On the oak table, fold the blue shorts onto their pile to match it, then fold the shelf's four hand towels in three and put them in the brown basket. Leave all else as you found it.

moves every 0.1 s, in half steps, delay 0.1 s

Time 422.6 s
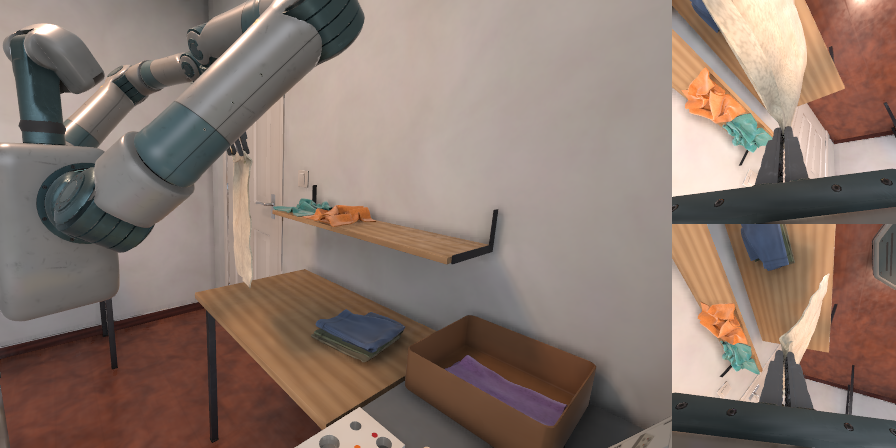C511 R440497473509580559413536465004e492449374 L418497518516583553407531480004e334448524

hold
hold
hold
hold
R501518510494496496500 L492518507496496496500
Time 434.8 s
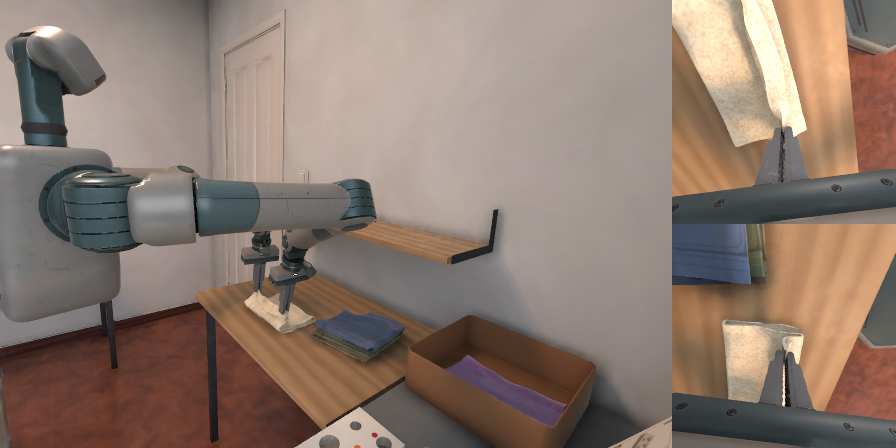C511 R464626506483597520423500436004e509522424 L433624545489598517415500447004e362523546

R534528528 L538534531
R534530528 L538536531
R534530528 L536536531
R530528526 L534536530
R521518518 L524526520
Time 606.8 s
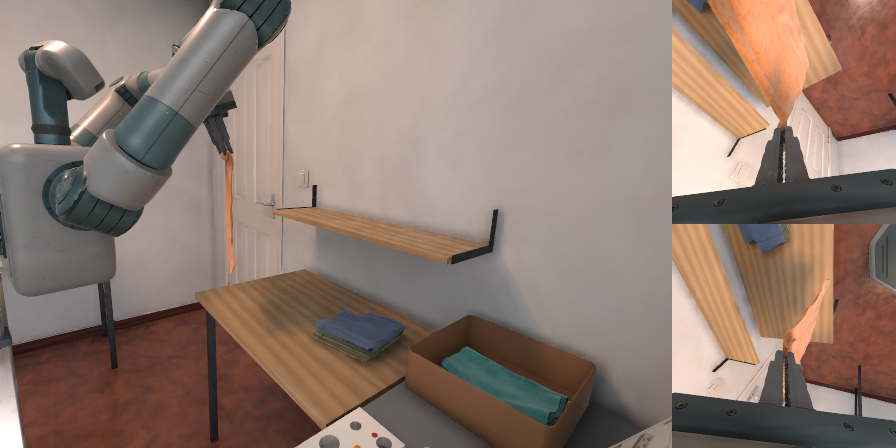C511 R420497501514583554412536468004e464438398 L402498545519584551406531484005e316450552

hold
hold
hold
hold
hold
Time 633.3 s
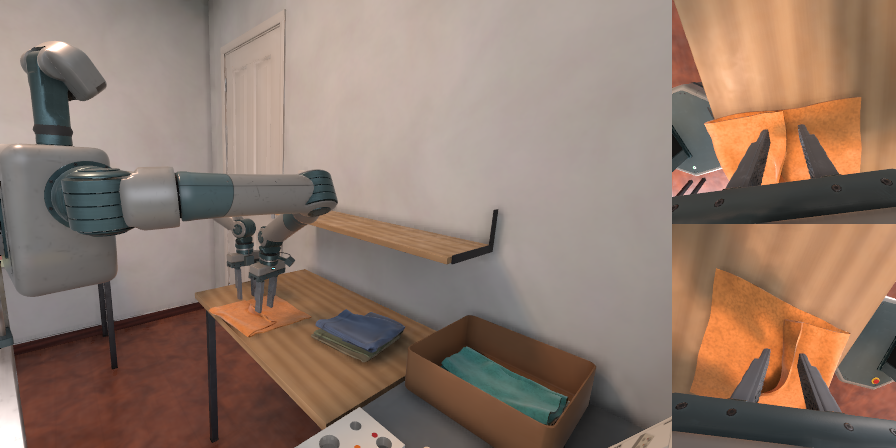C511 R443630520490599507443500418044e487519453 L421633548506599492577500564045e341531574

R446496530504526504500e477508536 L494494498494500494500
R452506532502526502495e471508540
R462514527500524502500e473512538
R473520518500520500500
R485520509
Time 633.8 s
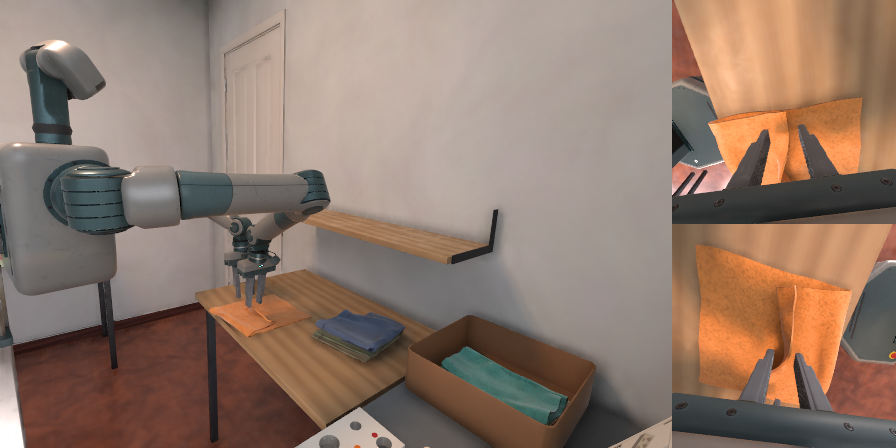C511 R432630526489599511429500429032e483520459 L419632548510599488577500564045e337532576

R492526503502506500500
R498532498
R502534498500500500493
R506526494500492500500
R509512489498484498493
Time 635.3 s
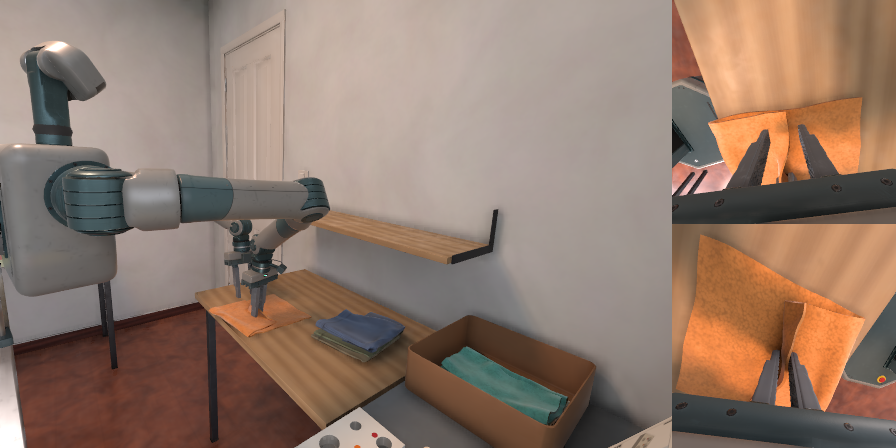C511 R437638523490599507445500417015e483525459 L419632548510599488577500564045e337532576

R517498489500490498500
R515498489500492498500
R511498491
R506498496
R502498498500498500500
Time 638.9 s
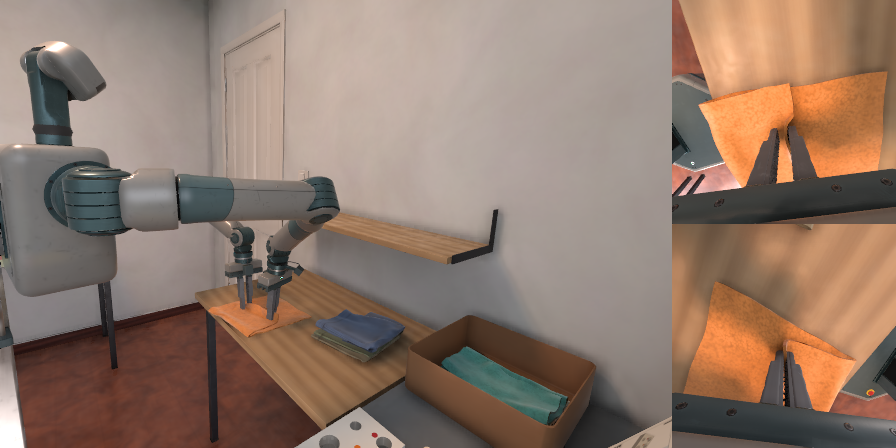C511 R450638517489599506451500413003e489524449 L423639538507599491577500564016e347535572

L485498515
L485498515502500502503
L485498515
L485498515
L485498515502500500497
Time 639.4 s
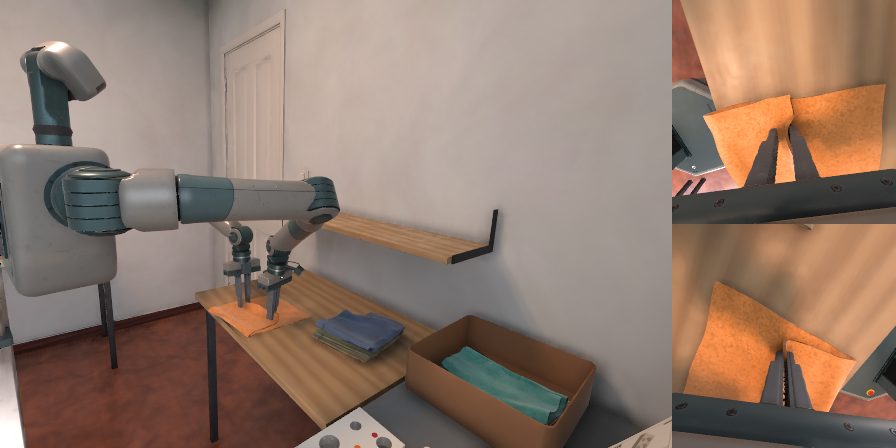C511 R450638517489599506451500413003e489524449 L420639541506600493577500564019e344534573

L485498513
hold
hold
L498498500
hold
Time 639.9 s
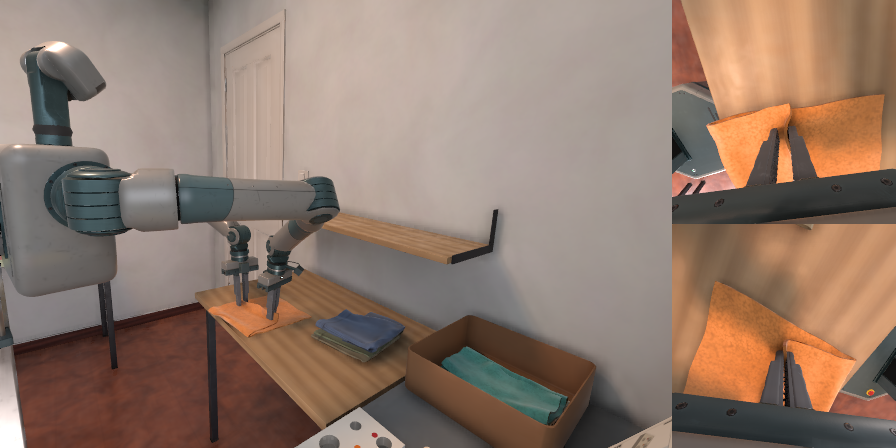C511 R450638517489599506451500413003e489524449 L418639544506600493577500564016e341534574

L498498500500500500503
hold
L498498498500500500497
hold
hold
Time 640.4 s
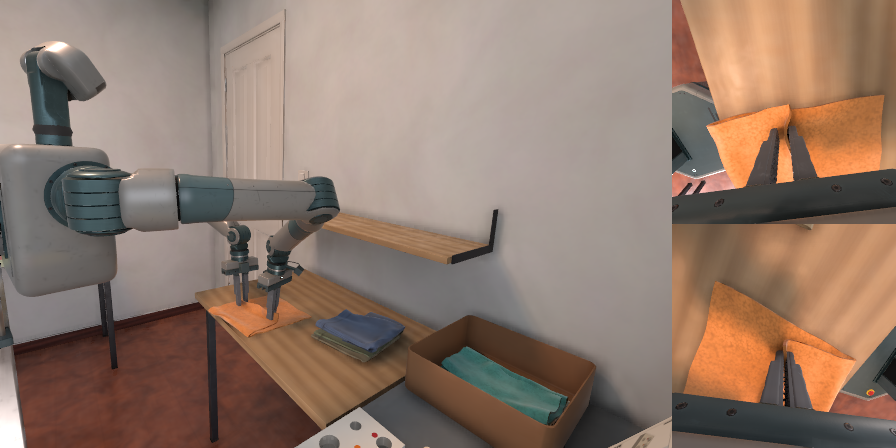C511 R450638517489599506451500413003e489524449 L417639544506600493577500564016e341534574

hold
L500500498500500502495
hold
L500500500500500502497
L498500500
hold
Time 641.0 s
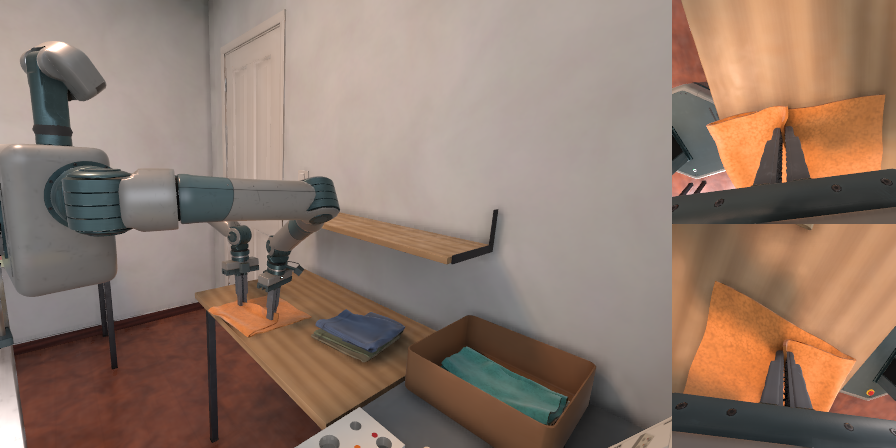C511 R450638517489599506451500413003e489524449 L418639544505600493577500564007e342534574

hold
L498500498500500500497
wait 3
L500498498500500500497
hold
hold
L498498500502500500504
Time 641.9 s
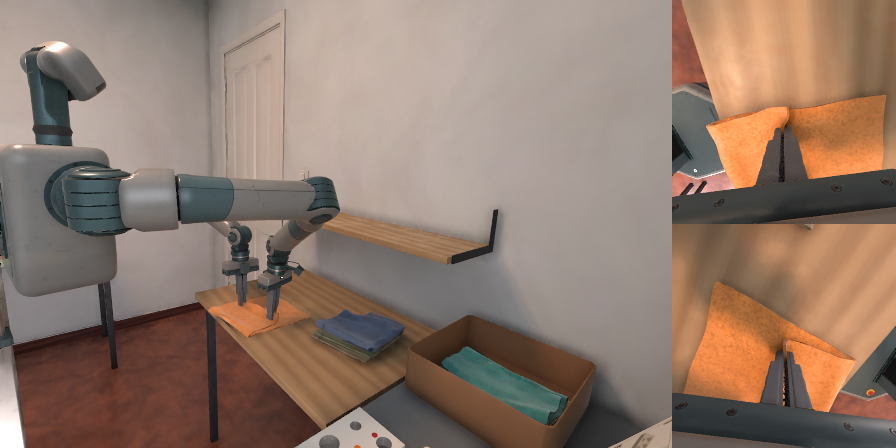C511 R450638517489599506451500413003e489524449 L418639544505600493577501564003e342534574

hold
hold
hold
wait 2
R491482487496504502500 L493482490496500504500
R484468477492510507500 L487466483493500509500
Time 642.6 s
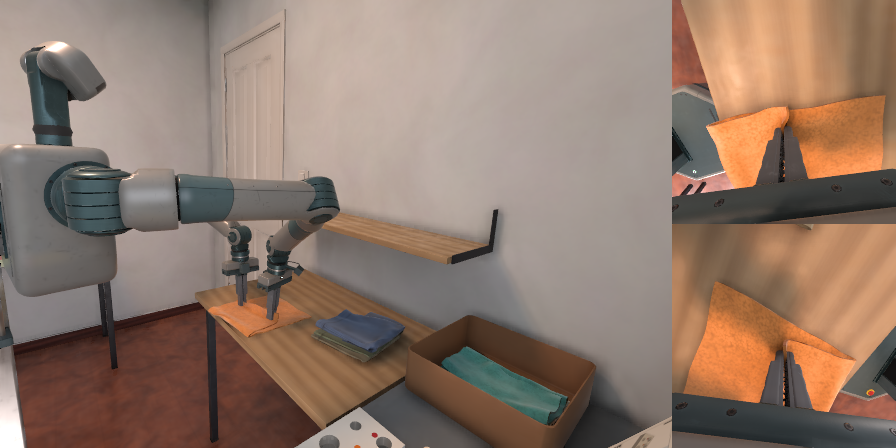C511 R450638516489599506450500413003e489524449 L417639544505600494577500564003e342534574

R480456469489514509500 L482454477489500513500
R477454466485516511500 L478452476489500515500
R475456464485516511500 L478454476489500515500
R473458464485516511500e503480492 L476458474489500515500e510480497
R469460462488516507500 L476458474491500511500
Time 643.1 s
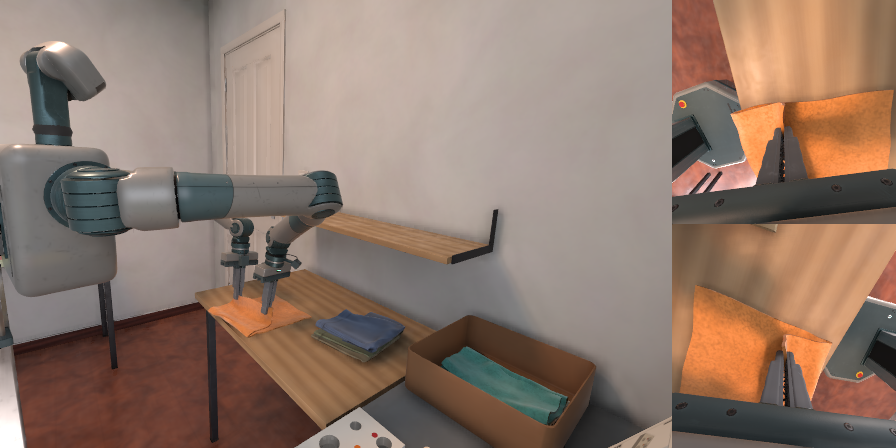C511 R446629510483599499442489419003e491520446 L414630540496599487577512563003e342530574

R469462462490514505500 L476460474495500508500
R469464462494514502500 L474460474496500504500
R469464462496514500500 L472460474
R467464462496514500500 L472460474
R465468460498512498500 L470464472
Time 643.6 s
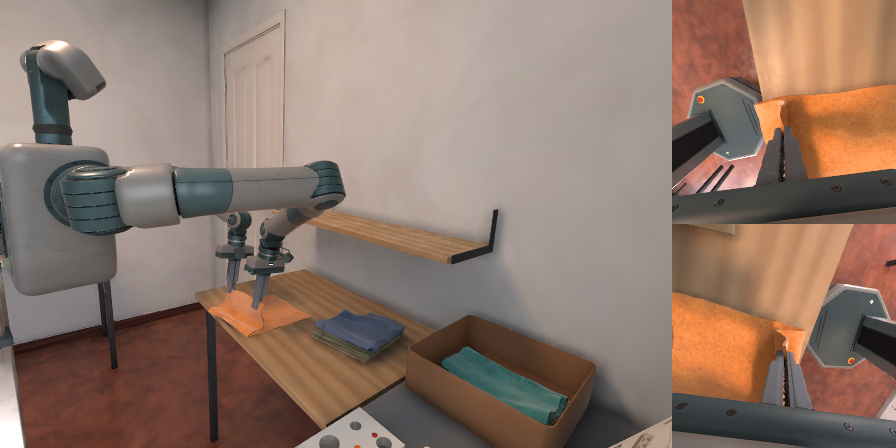C511 R440622503480598496434484426003e492514443 L409622534492598483576517563003e341525575

R463474461498512498500 L470472470
R463480461498512498500e498480498 L470478470
R461492459496512500500e498488500 L468490470498500502500e492492505
R459504457494512502500e496498506 L466502470498500504500
R461514461494512504500 L468514472496500506500
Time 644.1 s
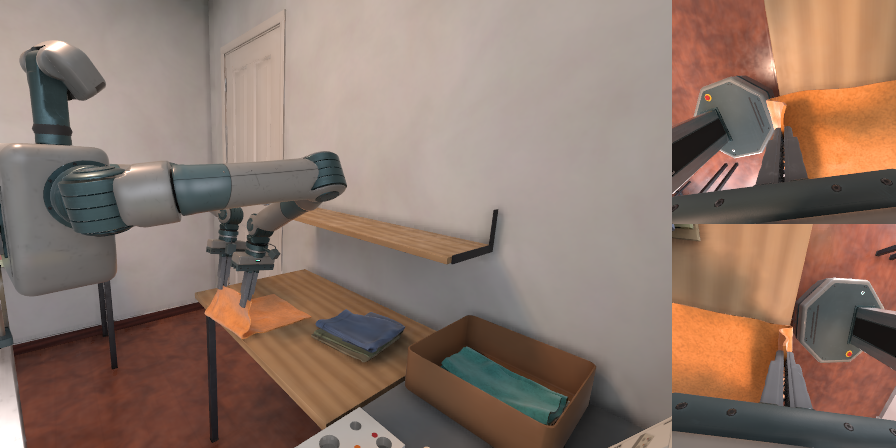C511 R432618495481598496428483433003e493509442 L403617528492598483576517563003e338521576

R468524468494510504500 L474524476496500506500
R485532483494506504500 L489534489496500504500
R502538500 L504538502496500504500
R517542513496502504500 L517542515496500504500
R528544522496500504500 L526544522496500504500
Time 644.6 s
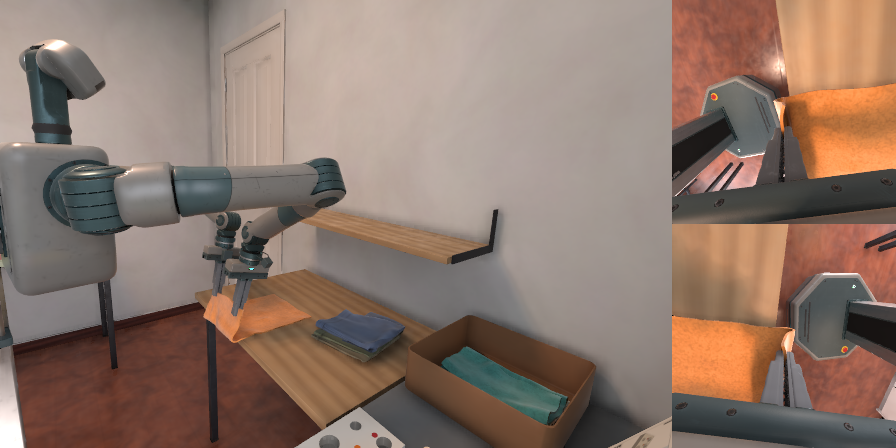C511 R428623491478597494425479437003e492513443 L400623526488597480575522562003e338524576

R530542524494500504500 L530542526496500504500
R532538526494500506500 L530538526494500506500
R530534526494500506500 L530534526494500506500
R532532526493500509500 L530530526493500509500
R532528526493500509500 L532528526493500509500
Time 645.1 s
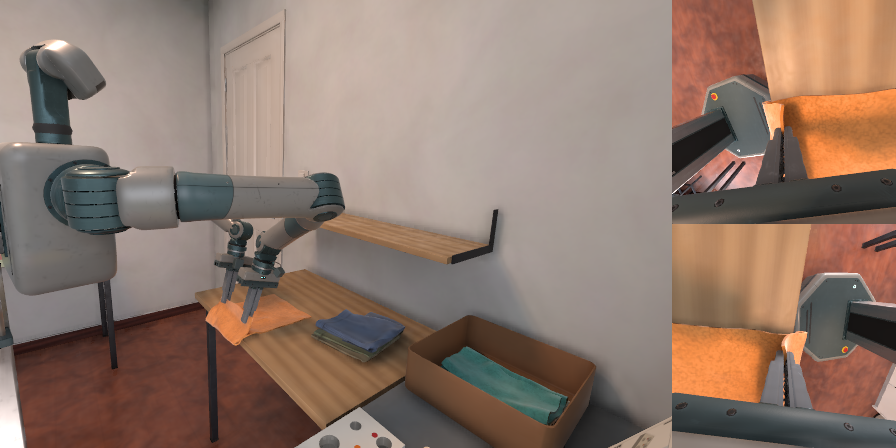C511 R434632496473596490426473438003e492521444 L406632531484596476574528561003e343532573

R534526528493500511500 L534526528493500511500
R536524529493500511500e489538517 L534524530493500511500
R534520528493500509500e489534517 L534518530493500509500
R524512520494500506500 L524512520e535518481
hold
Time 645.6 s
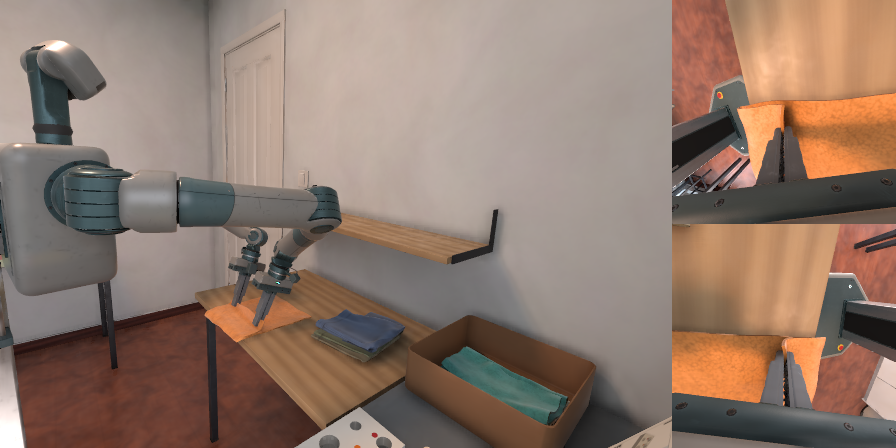C511 R442637503466593484428464440003e491529446 L414637537477593470572537559003e352539569

hold
hold
hold
hold
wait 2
R500498498 L500498500
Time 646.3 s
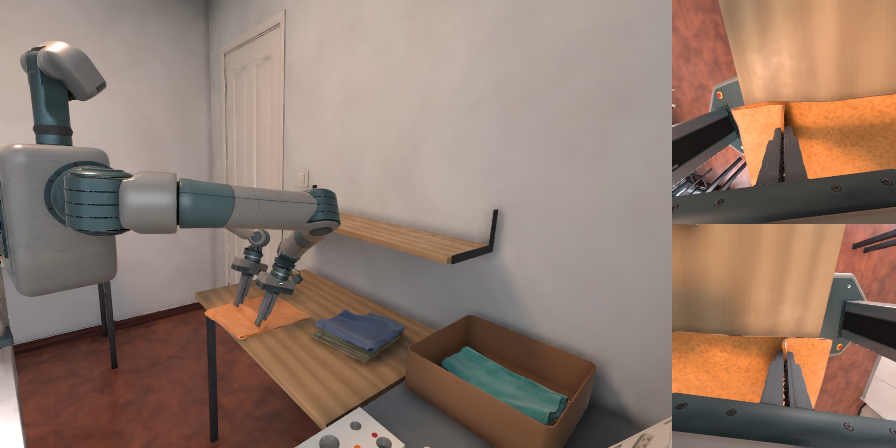C511 R442638503465592483429463441003e491530446 L415638538476593470572537559003e354539568

hold
hold
hold
R502496500504500494510 L498498502506500498510
R504494502509500487521 L500496504509500491521
R506492506513500483500 L502492506513500487500
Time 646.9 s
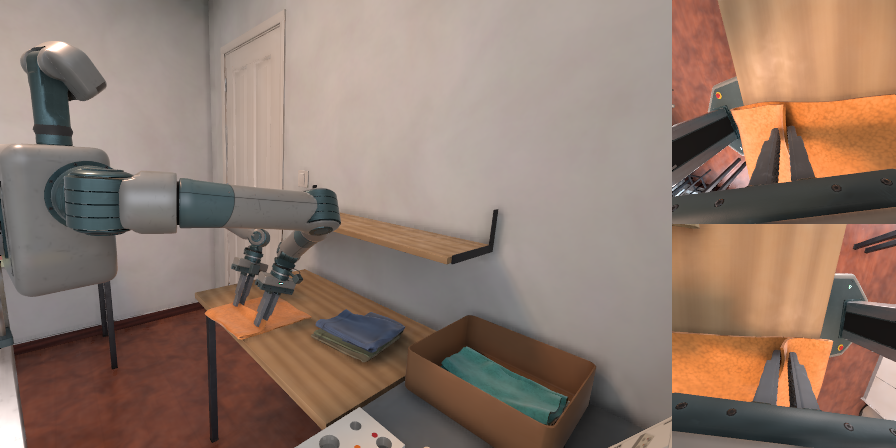C511 R443638503467593484428464440024e491530446 L415638538477593472572536560024e354539568

R509492507513500483513 L504490506515502485514
R513490513513500483500 L509490511515502485500
R517490515511500483513 L511490517513500485512
R519490517511500483500 L514490521513500485500
R519490517511500483510 L514492523513500485510
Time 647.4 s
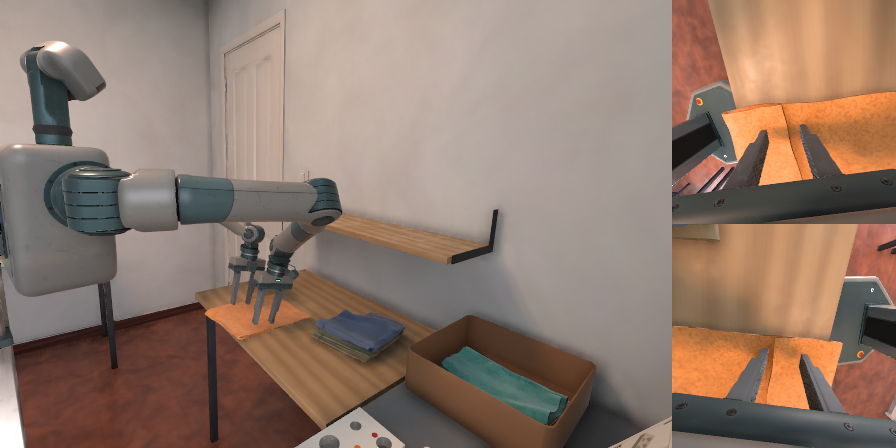C511 R446636506479597493425479438050e491524446 L417636541487597481575522562050e350535570

R519492519511500485500e493478513 L514494521511500485500
R519494519511500487510e493482513 L514494523511500485511
R519494519511500487500e496492506 L514494525509500487500
R519496519509500489500e500502500 L514496525509500489500
R515498511507500491500e500510500 L509496517507500491500
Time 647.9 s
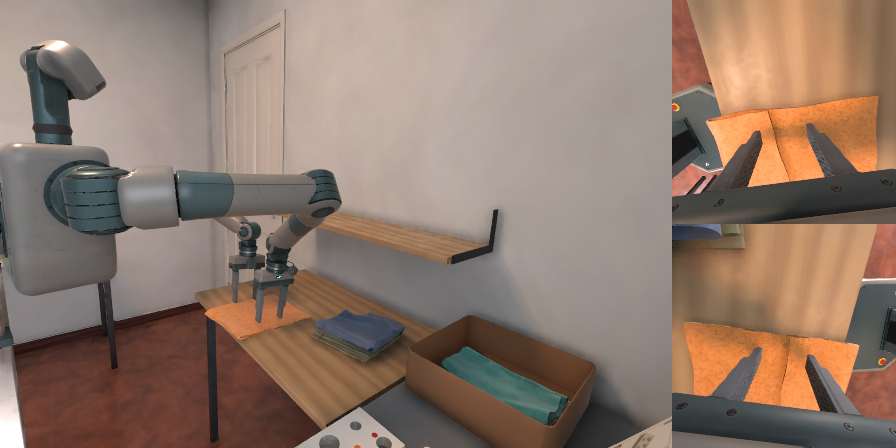C511 R450635510489599500423492437070e490519448 L420635546497599489577509563071e347532572

R508498505e502508496 Le502496500
hold
R498496500
hold
hold
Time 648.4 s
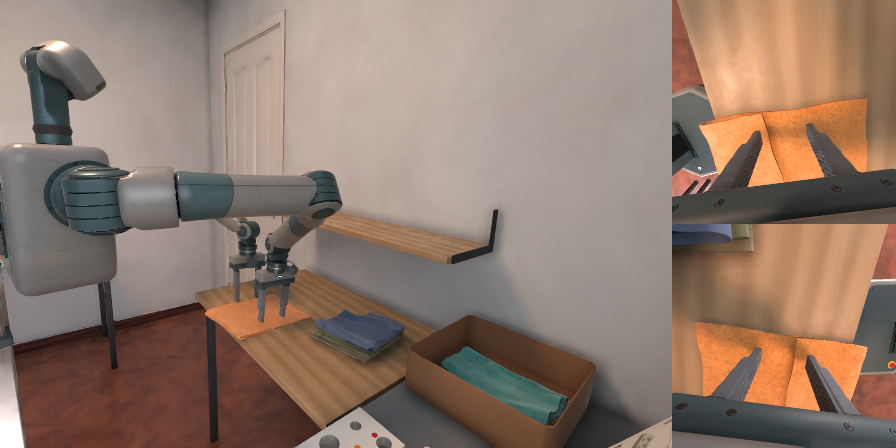C511 R452635511492600503423496436070e491520447 L421635548500600492577505564071e346531572

hold
R500500498500500500503 L498500498
R500508498 L494510494
R500516500 L491520491500500498500
R500522500 L491528491
R500522502 L496528494
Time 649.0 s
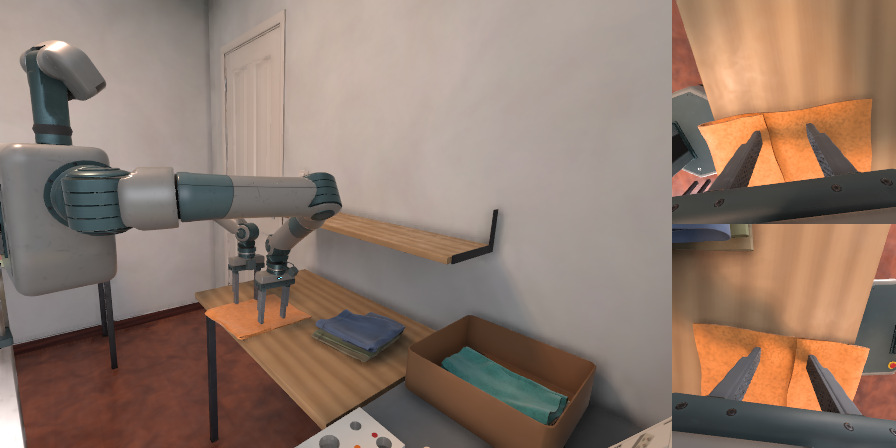C511 R452637511492600503423495436073e490521447 L420637547501600492577505564071e346532572

R500518500 L498524498
R498516498 L498520498
R498512498 L498516498
R498510500500500498497 L498514498
L498510498
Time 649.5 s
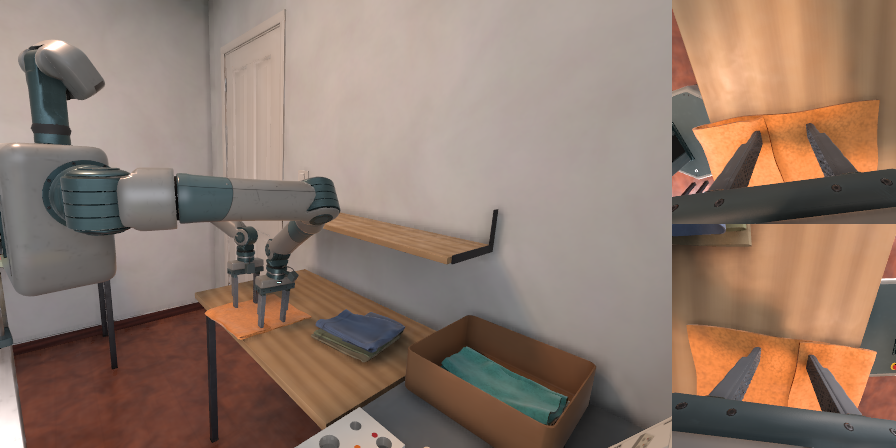C511 R452640512492600503423496436073e490524448 L420640547501600492577504564071e346535572

R500506500500500500500 L498508498
hold
R500506498500500500494 L498508498500500500494
hold
R498504498500500500493 L498506498498500500493
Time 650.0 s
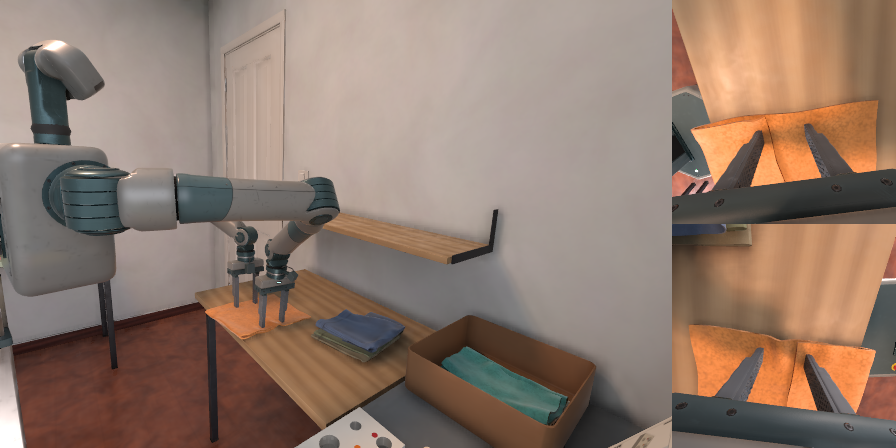C511 R452640512493600503423496436065e490524448 L420640547501600492577504564065e346535572

hold
R498504498500500502493 L498506498498500502493
hold
R500506498500500500494 L498508498500500502493
R500506498500500500500
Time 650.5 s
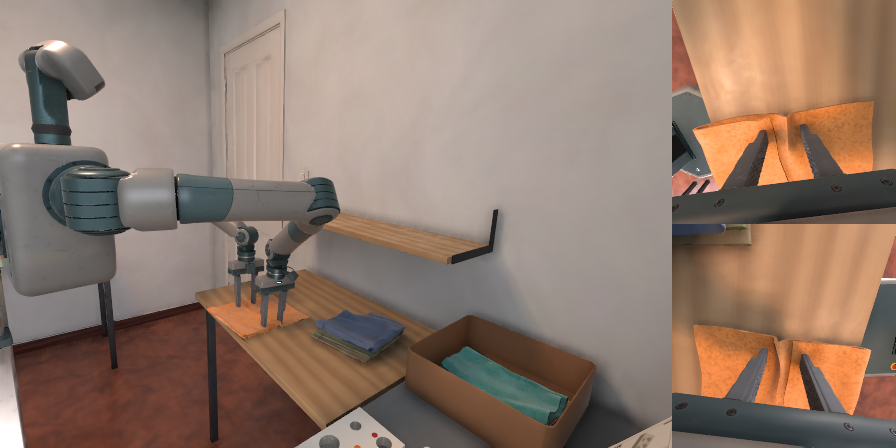C511 R452640512492600503423495436045e490524448 L420640547501600491577505564045e346535572

R500506498498500500493 L498506498500500500493
L498506498498500500500
R500504500498500502493 L498508498498500502493
hold
R500506498500500502493 L498508498498500502493
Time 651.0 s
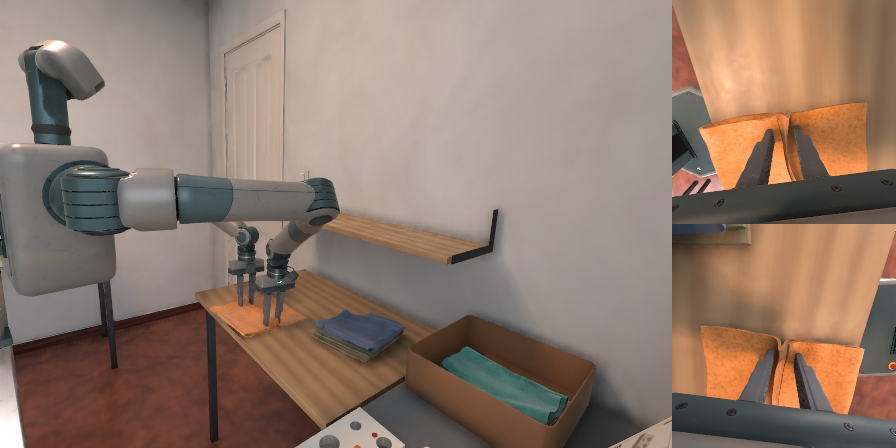C511 R452640512491600501423494437032e490525449 L420640547500600491577506564032e346535572

hold
R500506498500500502493 L498506498498500502493
R500506498498500502500
R502506498498500502493 L498508500498500502493
hold
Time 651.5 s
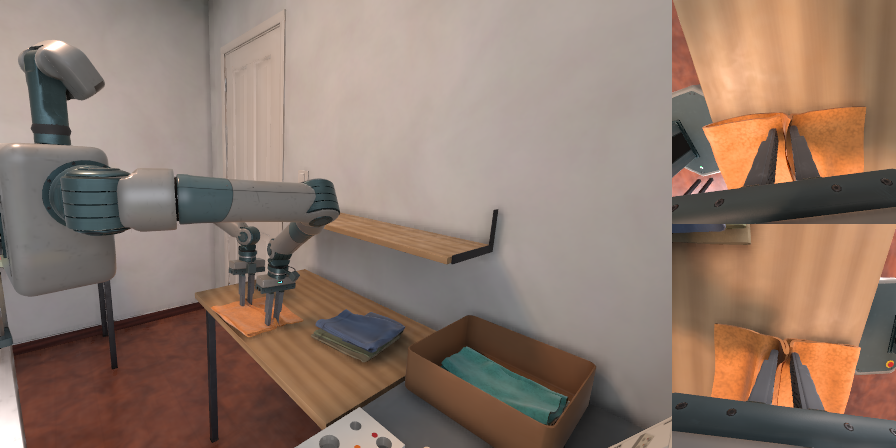C511 R452640512490599501423492437015e490525448 L420640547498599490577508564015e347536571

R500508498498500500494 L496506498498500502494
R500508498498500500500
R500508496498500502496 L496508498498500502496
R502506496498500502500 L496508498498500502500
L496508498498500502497
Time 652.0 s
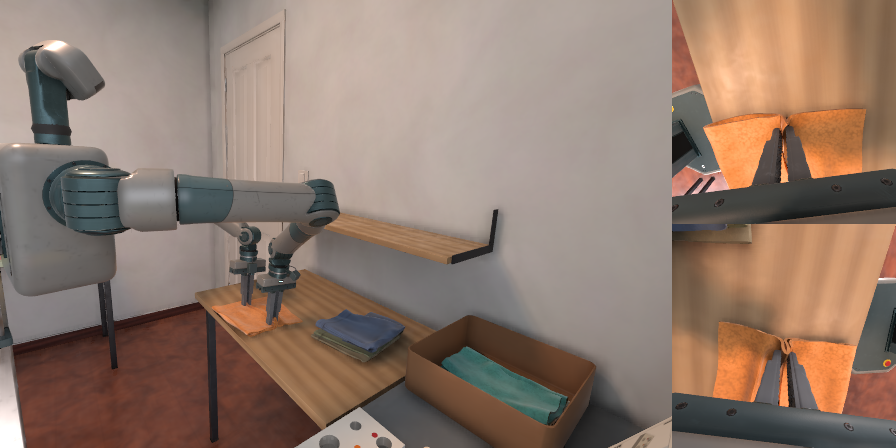C511 R452640512488599500423491436011e490525448 L420640547497599489577509564009e347536571

L496508498498500502500
R502508496498500500496
R502508496498500500504
R502508496498500500504 L496508498500500502497
L496508498500500502504
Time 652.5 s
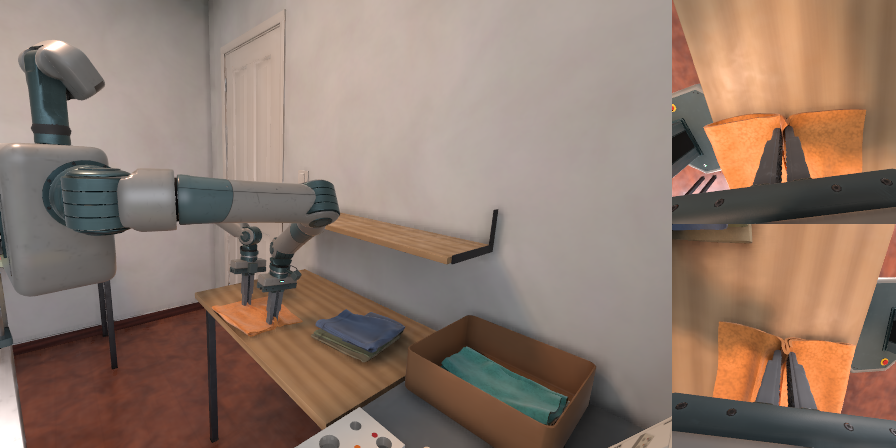C511 R452640512487599499424490436010e490526448 L420640547497599488577510563006e348536571

L494508496500500500504
L494508496500500500500
hold
L496508498
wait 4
R502498494500502496500 L496498498502500498500
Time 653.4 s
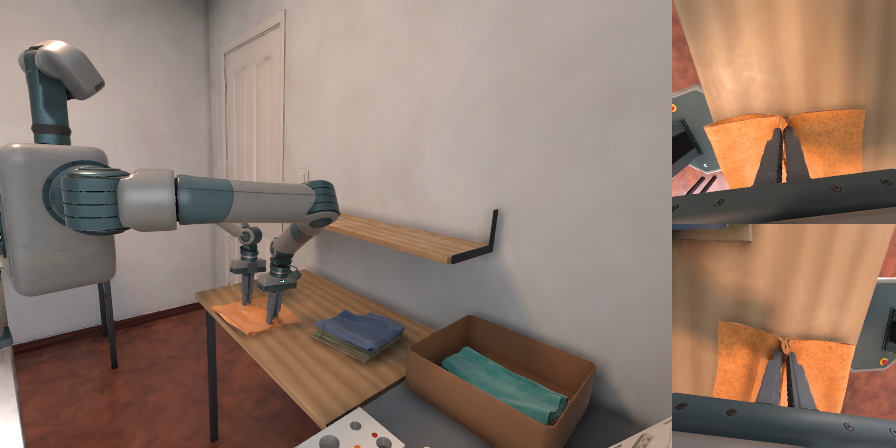C511 R452640512487599499424489436009e490526448 L420640547496599488577510563006e348536571

R501490492501502492500 L496488498504500496500
R499482492503502490500 L496480500506500496500
R500476494505502490504 L496472500508500495500
R498472494505500492500 L498470500508500495500
R498470496506500494500 L498468500508500493500
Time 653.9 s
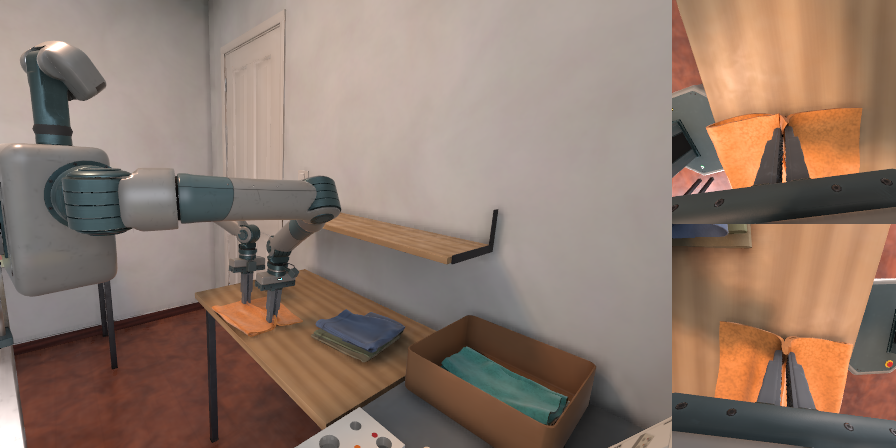C511 R452637511491600501423494437007e490523448 L420638547499600490577507564006e346534572

R500472496506500494500 L498468500508500493500
R500474498504500494500 L498470500508500495500
R500482498504500494500 L498480500
hold
hold
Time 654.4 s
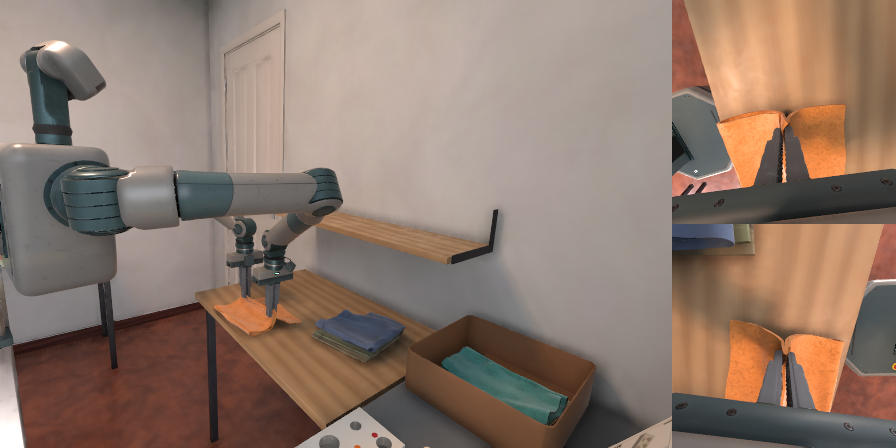C511 R451632511496600505423500437007e491518446 L420632547503600495577501564006e344529573

hold
hold
R498478496502500498500e496482504 L500478500504500498500
R496458496504500496500e500466496 L500458500506500496500
R496442496506500494500 L500442500508500493500e492460505
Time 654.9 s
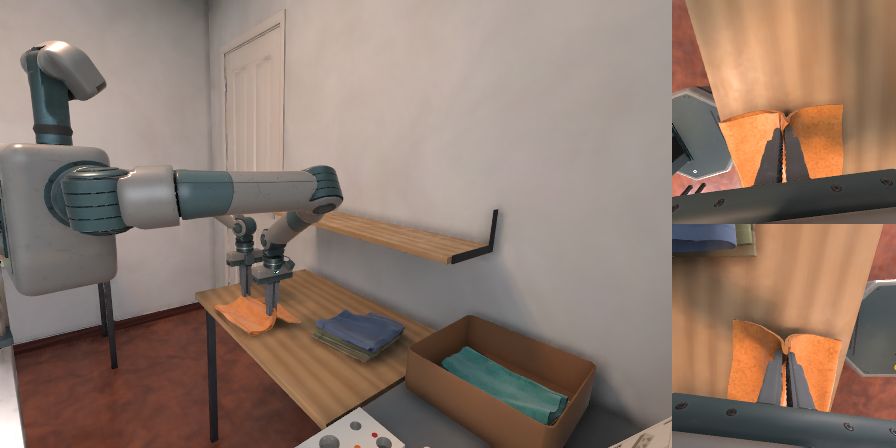C511 R452630511497600506423501437007e491517446 L420630547503600496577500564006e344529573

R496438496506500494500 L500438498508500493500e492458505
R496438498506500494500e498474496 L500436498508500493500e490456503
R498438498506500494500e499462490 L500438498508500493500
R500438500506498494500 L500438500508500493500
R500436500508498493500 L500438498508498493500
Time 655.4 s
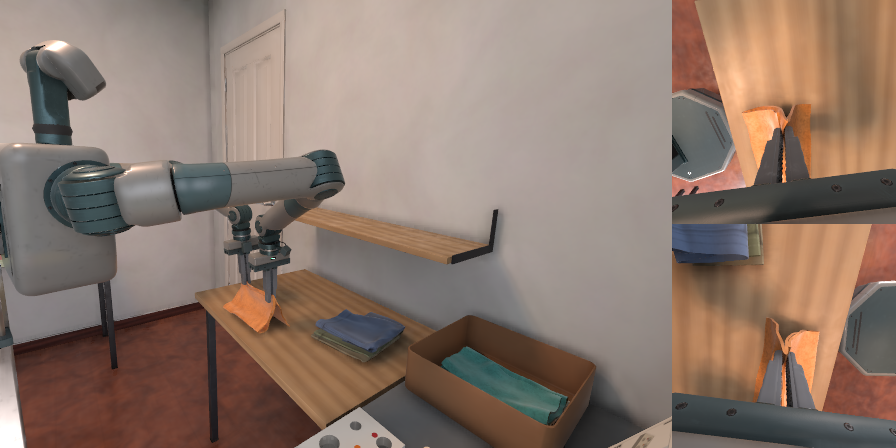C511 R451617511501599510423507437007e491508444 L421617547508600502577493564006e341520574

R500436500507496491500 L498438498509496491500
R500438500509496491500 L498436498509496491500
R502438502509496491500 L496438496509496491500
R502438502509496491500e497458484 L496438496509494491500
R502438502509494489500e495456484 L494438494511494491500e492458499
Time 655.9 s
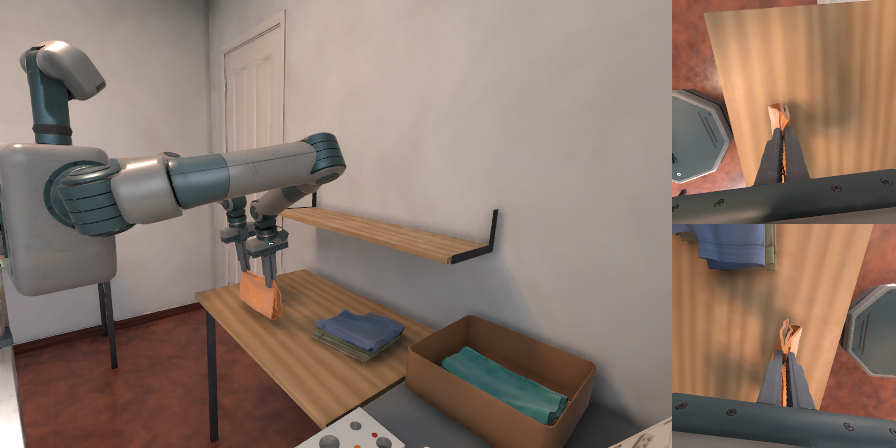C511 R451604511506598516425515435007e491499440 L420604547514599508575484565006e338511575

R502440500509494489500e495460484 L494440494511494491500e492458497
R500458500e499476488 L494458494
R500476498e500488494 L498476496
Re500496500
hold
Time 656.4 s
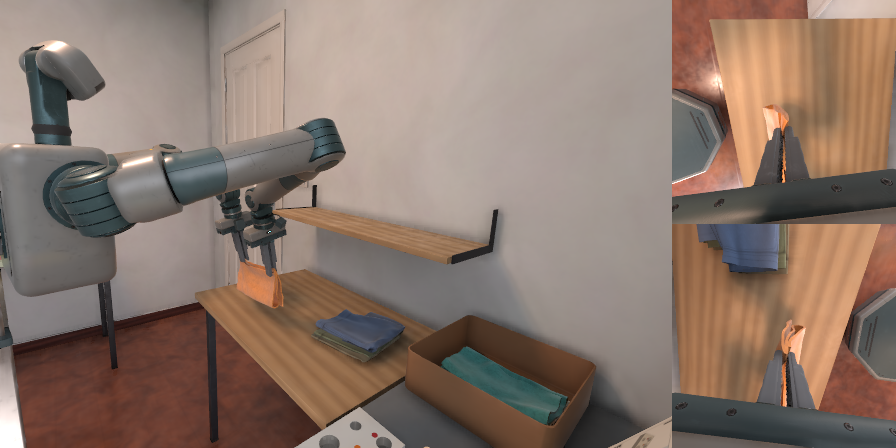C511 R452595512511597521428522434007e490491437 L420595546518597514572477566006e336504575

hold
hold
hold
hold
L498498498
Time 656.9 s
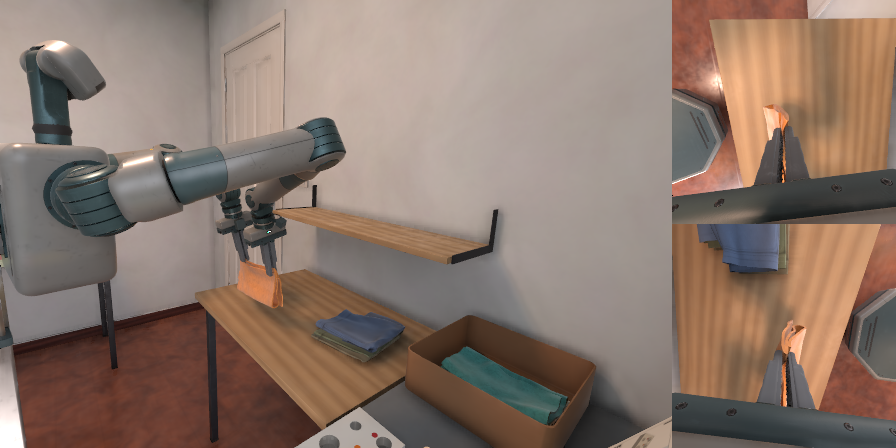C511 R452595512511597521428522434007e490491437 L420595546518597514572477566006e336504575

hold
hold
L498498498
hold
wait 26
R507482489504498496500 L503482486504498498500
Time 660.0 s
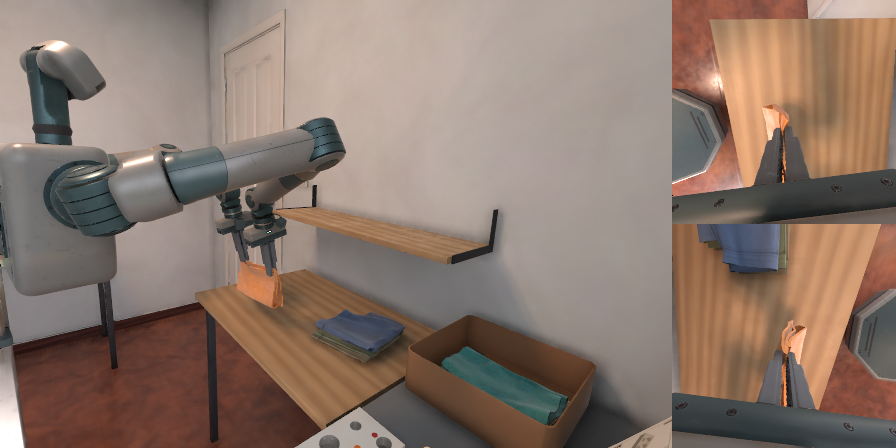C511 R452595512511597521428522434007e490491437 L420595546518597514572477566006e336504575

R513466481508496493500 L508466475506496496500
R518454473510494493500 L511452465510494493500
R518450469510494493500 L511450463510494493500
R520450468507494491500 L511450463510494493500
R520450470507494491500 L513450465508494493500
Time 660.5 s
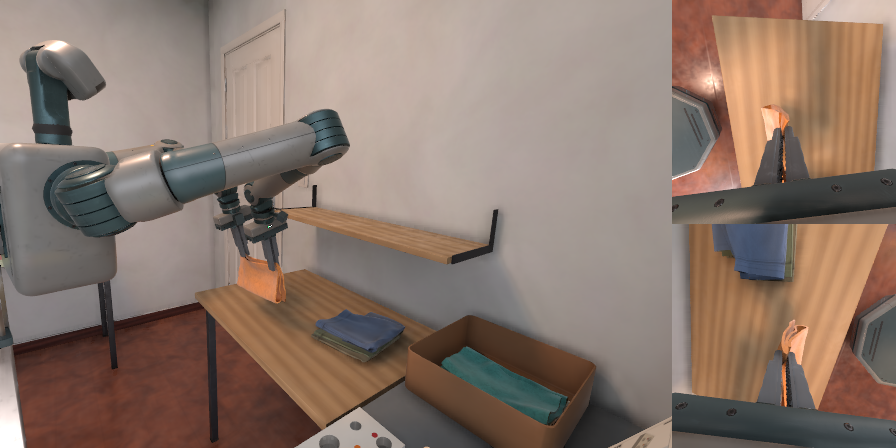C511 R455588507513596526431528433007e492488430 L422588541521596519569472567006e339499573

R520450472507494491500e504472448 L513450465508494493500
R520450470507494491500e504472446 L513450465508492493500
R520448470507494491504 L511450463510492495500
R518452471507494491500 L511450465510494495500
R513466479506496494500 L506464475506496496500
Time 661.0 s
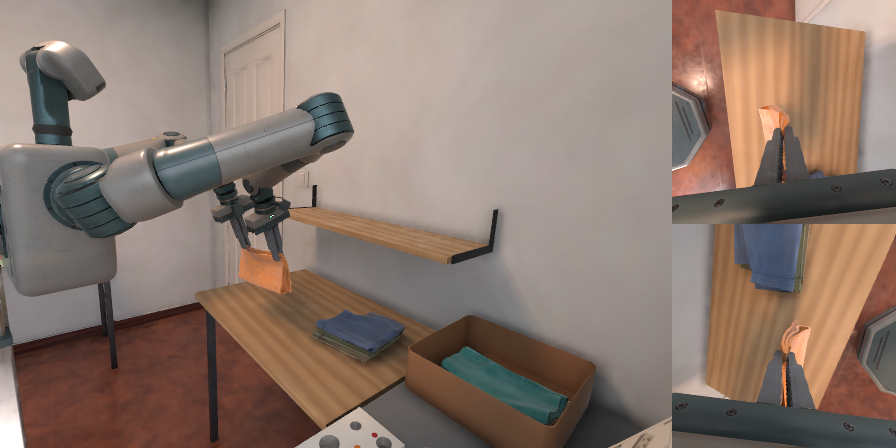C511 R459578502518593532436536432007e493482418 L425578534524594526564465568005e345492569

Le507484491
hold
hold
hold
hold
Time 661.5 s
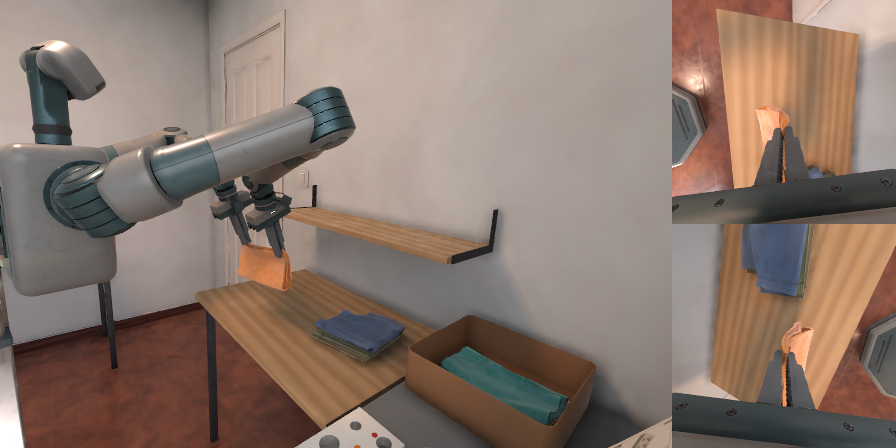C511 R461575500519592534437538432007e494480413 L426575531525593527563463569005e347488566

L498498498
hold
hold
hold
hold
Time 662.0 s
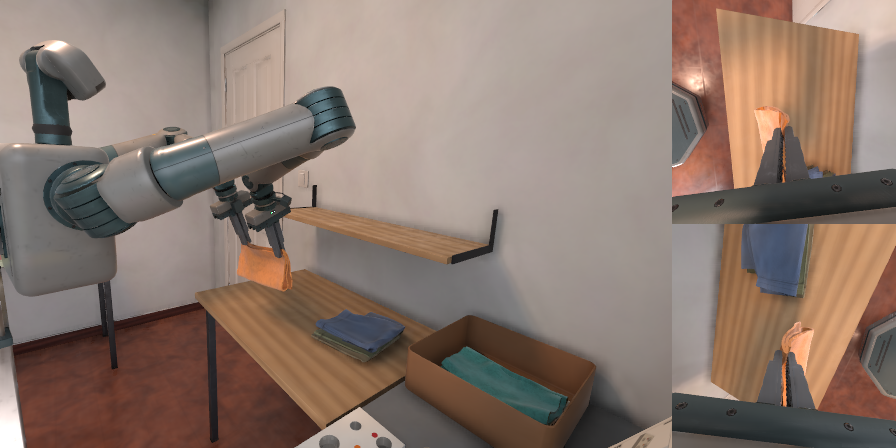C511 R461575500519592534437538432007e494480413 L426575531525593527563463568005e347488566

hold
hold
hold
hold
hold
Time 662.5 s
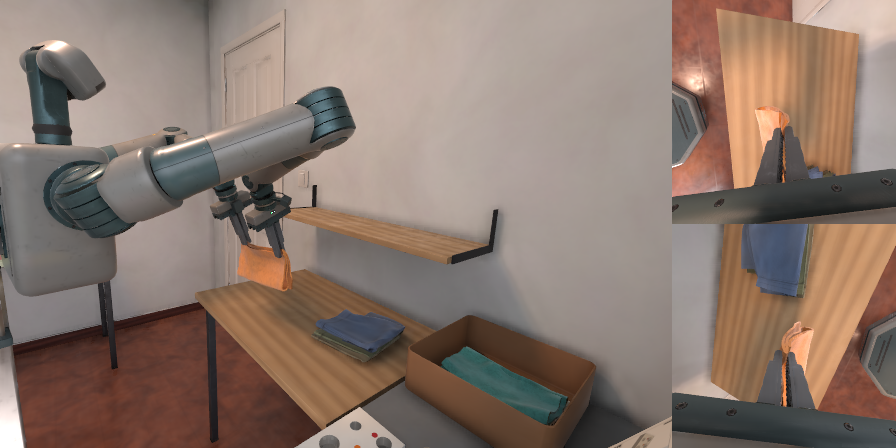C511 R461575500519592534437538432007e494480413 L426575531525593527563463568005e347488566

hold
B504497494
B510492483
B518486469
B525480457
